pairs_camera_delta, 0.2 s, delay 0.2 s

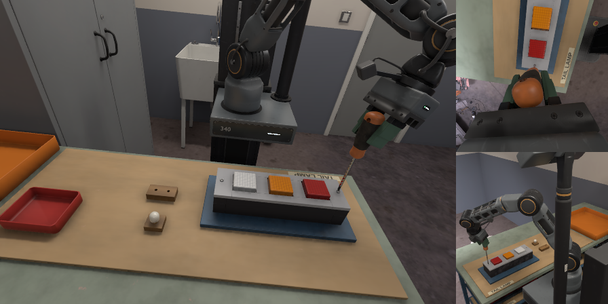R 286 -34 463, -43 79 44, -24 -57 78, 33. Base. Camera 461, 8 -81 -58

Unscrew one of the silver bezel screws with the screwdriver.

position x=-1 y=+6 z=+4 rotation rx=+0.0 ry=-0.4 rz=-0.5 grip=-31 | base forward=+0 left=+0 turn_left=+0.0
